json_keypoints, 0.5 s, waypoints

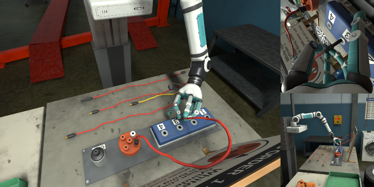R 714 126 139, 59 -62 -52, 57 77 -27, 9, tips 0 -12 145, 98 -31 142, 7 10 144, -7 10 143, -100 -32 140. Base. Camera 930 -163 637, -61 26 -75, 36 93 2
{"arm": {"points": [642.8, 200.3, 201.6, 705.5, 115.0, 143.1, 722.1, 137.5, 135.4], "thumb": [0.0, -12.3, 144.7], "index": [97.6, -31.3, 141.6], "middle": [7.4, 10.2, 144.4], "ring": [-7.0, 10.4, 143.4], "little": [-100.2, -32.5, 139.8]}, "base": [0.0, 0.0, 0.000]}

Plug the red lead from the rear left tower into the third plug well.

{"arm": {"points": [645.6, 198.4, 194.7, 710.9, 116.9, 134.8, 722.3, 132.4, 129.5], "thumb": [0.0, 9.5, 129.6], "index": [99.9, -31.9, 139.8], "middle": [-2.4, -4.2, 133.6], "ring": [1.9, -3.6, 132.5], "little": [-100.1, -32.4, 140.2]}}
